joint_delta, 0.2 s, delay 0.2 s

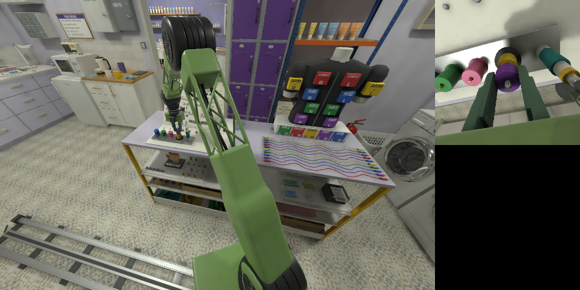R joints -14 39 93 0 48 42, 882 209 934, 0 0 -100, -47 -88 0, 31. Torso joints 564. Base. Head -16 40. Camera 22 172 1495, 74 -21 -64, -27 -96 0

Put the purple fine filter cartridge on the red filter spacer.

R500503503500493500515 B500500500 E500500
